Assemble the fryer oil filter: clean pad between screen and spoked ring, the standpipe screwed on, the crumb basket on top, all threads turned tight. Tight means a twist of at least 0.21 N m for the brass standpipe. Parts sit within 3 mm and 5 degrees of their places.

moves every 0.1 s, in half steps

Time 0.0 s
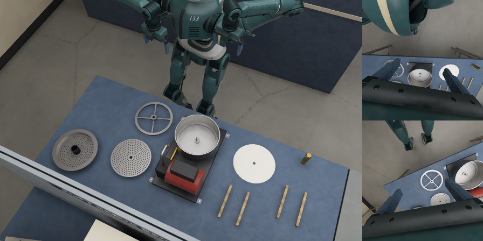C561 R462774504500600500582500443110e412732558 L543768496499600500582501443110e611731522

hold
B502500504
B506500515
B513501531
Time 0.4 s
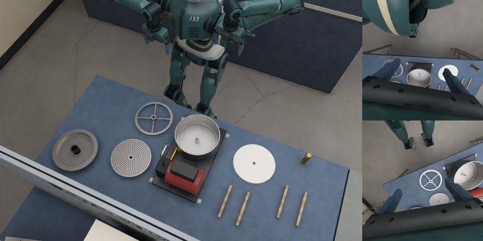C561 R463774503500600500583500444110e412732556 L544767496499600500583501444110e611731523

B519502546
B524502557
B527502565
B529503571
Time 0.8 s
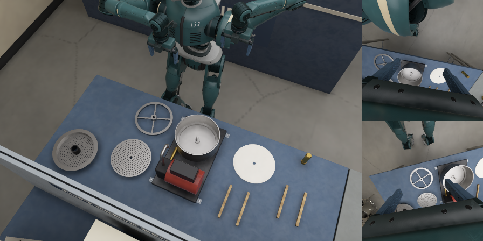C561 R472774485500600500592500461110e412732531 L553767493499600500592501461110e614731532

B530503573
B529503571
B526503565
B523502556
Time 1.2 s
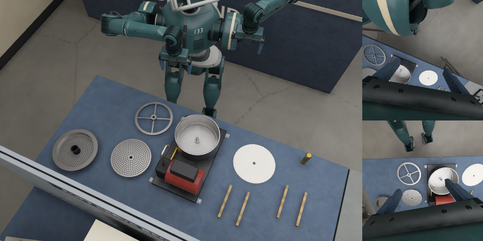C561 R485775469500600500598500478110e418732500 L563768492499600500598501479110e616731543

B518501544
B512501530
B506501515
hold
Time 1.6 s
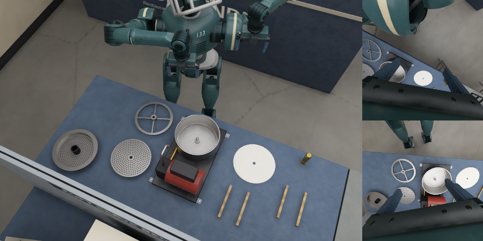C561 R493775462500600500599500488110e423732486 L569768493499600500599501488110e616731548

hold
hold
hold
hold
R500502500 L500502500
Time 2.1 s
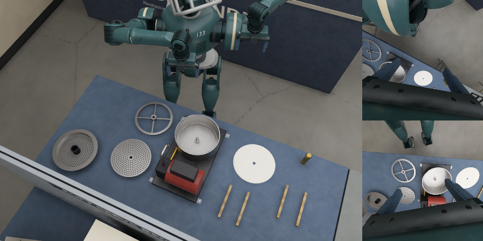C561 R493775462500600500599500488110e423732487 L569768493499600500599501488110e616731548

R500510500e500510500 L500510500e500510500
R500524500e500524500 L500522500e500524500
R500536500e500536500 L500536500e500538500
R500546500e498544499 L500548500e503544499
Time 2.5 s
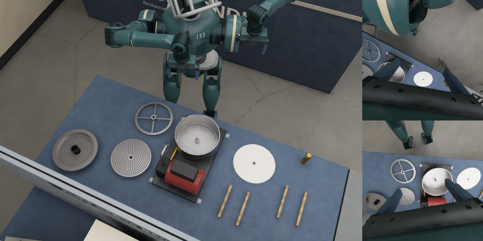C561 R493779462500600500599500488110e423737486 L568772493499600500599501488110e616736548

R500554500e497546497 L500554500e504548500
R500548500e499544497 L500548500e503544499
R500542500e500542500 L500542500e500540500
R500538500e500540500 L500538500e500540500
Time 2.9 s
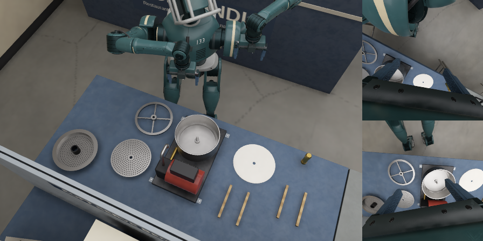C561 R493790462500600500599500488110e423746486 L569783493499600500599501488110e617746548

R500538500e500540500 L500538500e500540500
R500538500e500540500 L500538500e500540500
R500540500e500540500 L500540500e500540500
R500538500e502538501 L500538500e498540499
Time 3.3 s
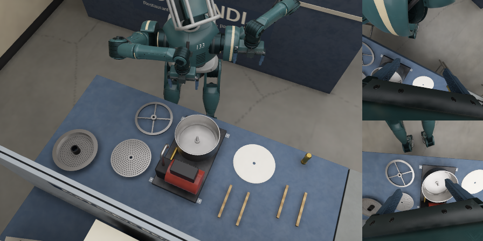C561 R493798462500600500599500488110e423755486 L569791493499600500599501488110e617754548

R500540500e500540500 L500540500e500540500
R500538500e500538500 L500538500e497538501
R500528500e503534503 L500528500e495534502
Re503520503 Le495520502
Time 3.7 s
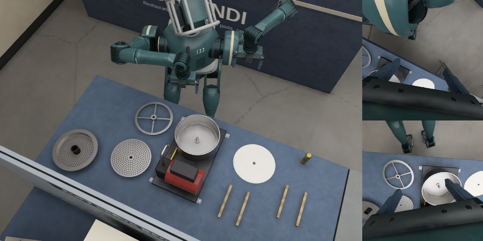C561 R493806462500600500599500488110e423763486 L569799493499600500599501488110e616762548

hold
R500500500 L500500500
hold
hold
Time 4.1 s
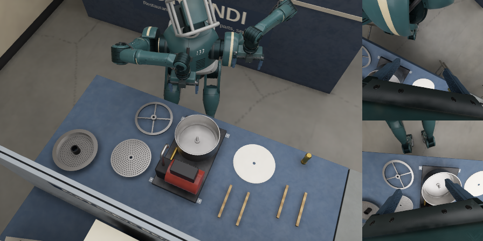C561 R493806462500600500599500488110e423764486 L569799493499600500599501488110e616763548

R483518483493500502500
R464534463487502501500
R446552444478504502500
R435562429473504503500
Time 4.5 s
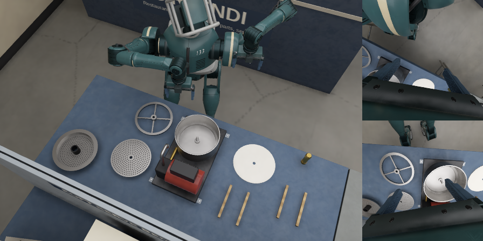C561 R488811457499600493599500487110e417767486 L569799493499600500599501488110e616763548

R429568422471504504500e443528509
R425570421468504505500e445528511
R423570420468504505500e447534510
R423570420468504505500e452538510
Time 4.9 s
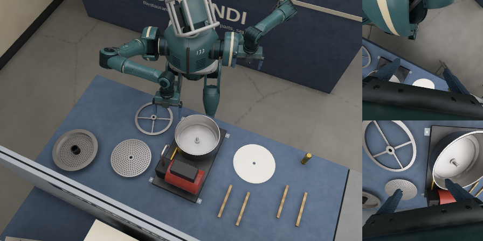C561 R470828438495595469599500484110e406774488 L569799493499600500599501488110e616763548

R423570420468504505500
R423568420468504505500
R423568420467504507500
R424568423467504507500
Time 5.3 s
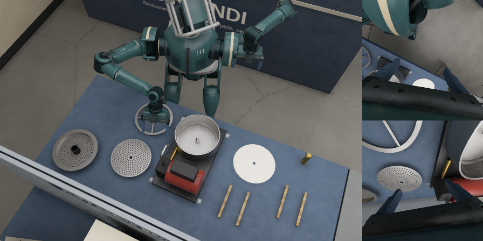C561 R454843421490585448598500481110e397784489 L568799493499600500599501488110e616763548

R429566427470504506500
R435560433473504505500
R450544450479504505500
R468528467486502503500
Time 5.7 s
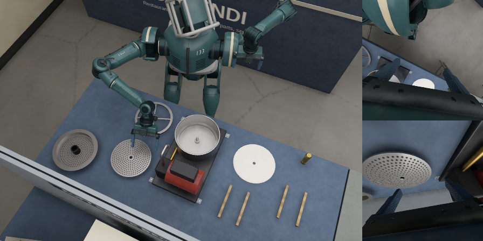C561 R440856408485573434598500479110e393793489 L568799493499600500599501488110e616763548

R484512481491502501500
hold
hold
R500500500
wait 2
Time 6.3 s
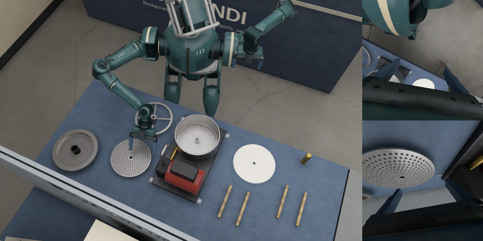C561 R438857405484571431598500478110e392795489 L569799493499600500599501488110e616763548

R495518483501500503500
R492538469
R490550469501500503500e518518479
R492546476
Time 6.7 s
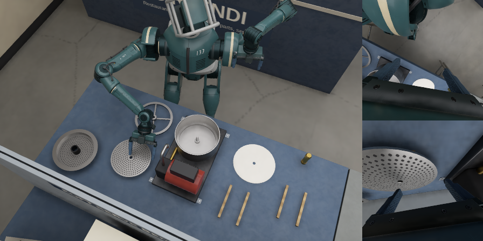C561 R437863401483571432597501478110e395798486 L569799493499600500599501488110e616763548

R497536486499500502500
R498528495
R500516500
hold
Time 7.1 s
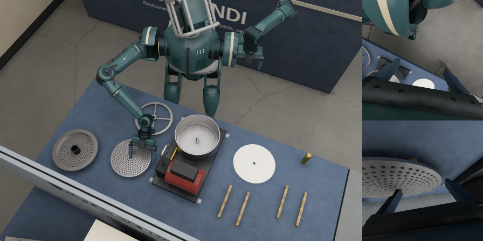C561 R436870399482571431597503478110e396801484 L569799493499600500599501488110e616763548

hold
hold
R500500500500500500470
hold
hold
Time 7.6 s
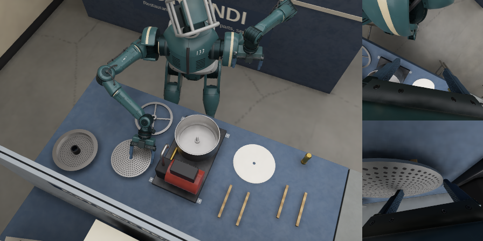C561 R436870399482571431597503477098e396801484 L568799493499600500599501488110e616763548

hold
hold
hold
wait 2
R501488498500500496500
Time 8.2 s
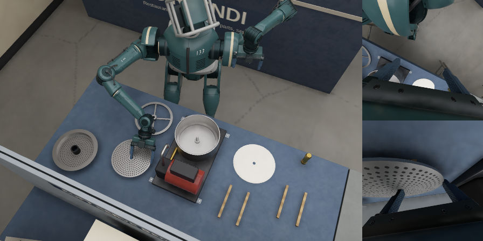C561 R436870399482571432597503478097e397801484 L569799493499600500599501488110e616763548

R500476500498500489500
R497462501495500483500
R492456499493498478500
R492452499492498476500
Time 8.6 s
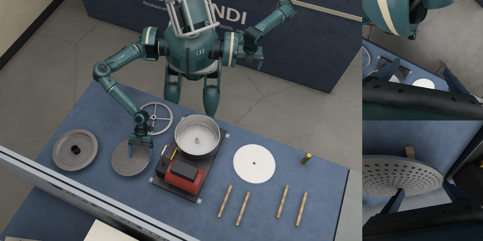C561 R436864399491571430597490478096e392799488 L568799493499600500599501488110e616763548

R492452504493500474500
R490448503493502474500
R486446503493500472500
R483448505492500469500
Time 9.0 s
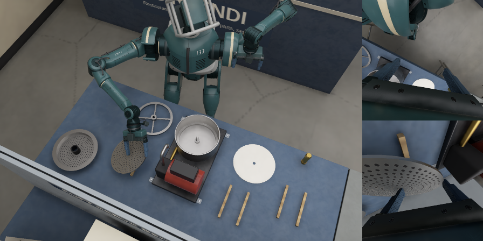C561 R433852399508567426592466479096e384799496 L569799493499600500599501488110e616763548

R479446505491500467500
R476442506491500467500
R471442509491500467500
R469442508492500465500e474498546
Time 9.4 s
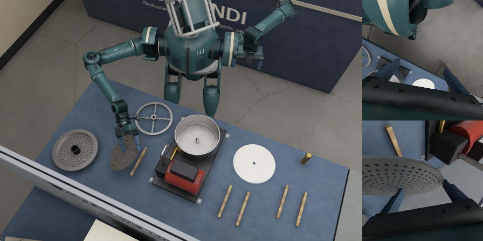C561 R428841401524558422579442482096e377800507 L568799493499600500599501488110e616763548

R471444510492498465500
R490440520493494474500
R515440533495490483500
R541436545496486492500
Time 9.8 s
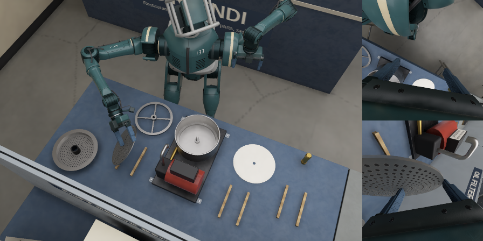C561 R428828406538549422568428488096e373800515 L568799493499600500599501488110e616763548

R558440551499482497500
R565440556500480500500
R568442557500478500500
R570446558498478499500
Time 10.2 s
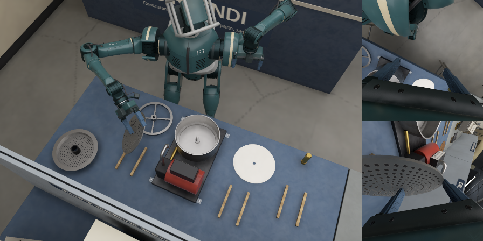C561 R442816418550548428568427498096e372798519 L568799493499600500599501488110e616763548

R571452561498478499500e502482505
R574462564500480500500e503480503
R576470565500478500500e505484498
R581482562500478500500e507484492
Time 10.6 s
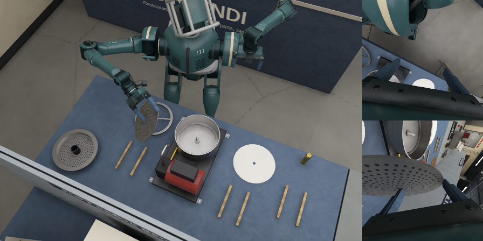C561 R458808432561548437567426509096e372794520 L569799493499600500599501488110e616763548

R584492557500478500500
R591498542500478500500
R596500523500478500500
R597500504500478500500
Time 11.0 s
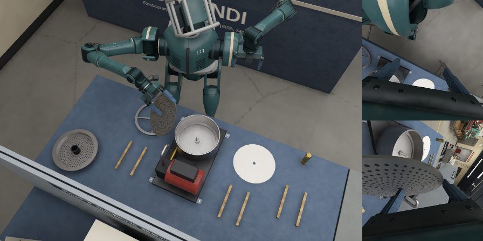C561 R478808439571548448565426520096e376790512 L568799493499600500599501488110e616763548

R595498490498478499500e548478428
R592496481498478499500e555482426
R593498475500480500500e562488425
R591498472500480500500
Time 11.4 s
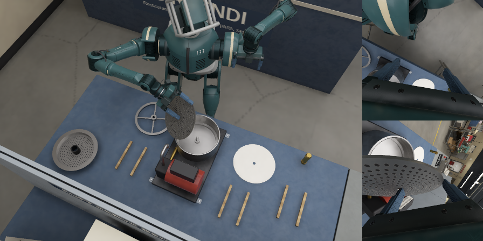C561 R498808435578548460560426530096e388787496 L568799493499600500599501488110e616763548

R590500471500480500500
R581514472499480497500
R570532477499478497500
R546548485500480500500
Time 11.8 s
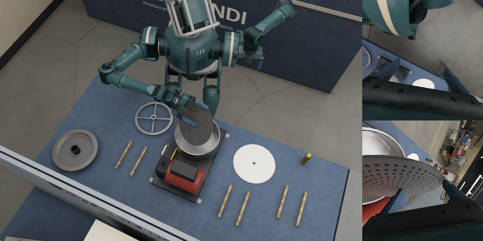C561 R515813430584547474554425539096e402793482 L569799493499600500599501488110e616763548

R522556491500484500500
R505548498500488500500
R500534500500492500500e502526494
R499518502e501508498
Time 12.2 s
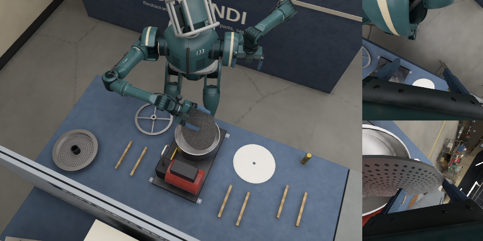C561 R517822429586547481550425543096e405803478 L568799493499600500599501488110e616763548

Re497502501
hold
R497496501498500499500
hold
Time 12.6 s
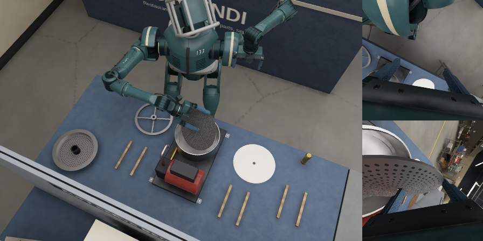C561 R517823429586547481550425543096e405803478 L569799493499600500599501488110e616763548

R500498500
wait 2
R496512499499500502500
R494528498497500503500
R496542499493500508500
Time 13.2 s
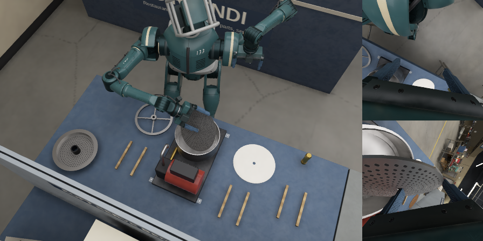C561 R516826429586548480551426544096e404804478 L569799493499600500599501488110e616763548

R501546503489500513500
R506544507484500520500
R510542508481502523500e518454496
R509540510480502525500e525444496
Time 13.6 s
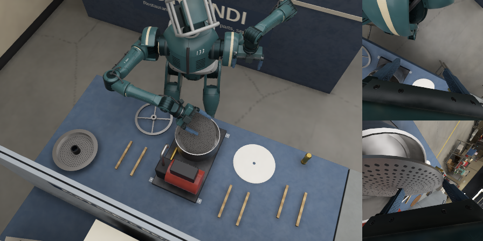C561 R517836430579556474560438551096e407800477 L568799493499600500599501488110e616763548

R505538508480500527500e527448497
R506538507478500526500e531452497
R506536507478500524500e534460495
R504532506482500521500e532472495
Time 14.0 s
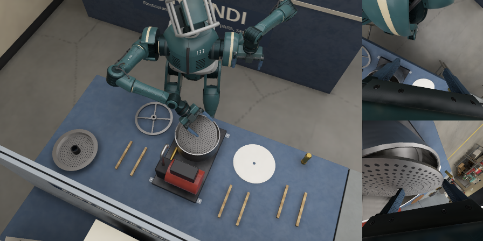C561 R519844431568564465570459559096e413790476 L569799493499600500599501488110e616763548

R503526503485500518500
R502516501491500512500
R500504500496500505500
hold
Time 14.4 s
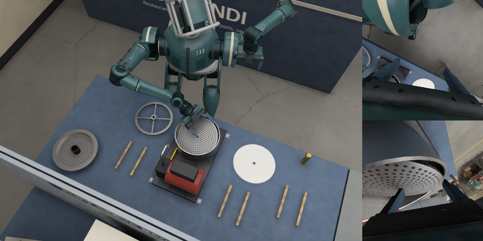C561 R520848432562567460573469561096e417788475 L569799493499600500599501488110e616763548

hold
hold
R500500500500500500510
R500500500500500500508
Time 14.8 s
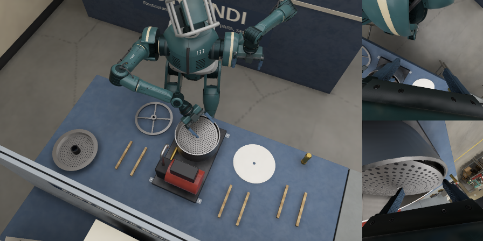C561 R520848432563567460573469561102e417788475 L569799493499600500599501488110e616763548

hold
hold
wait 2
R499500502
hold
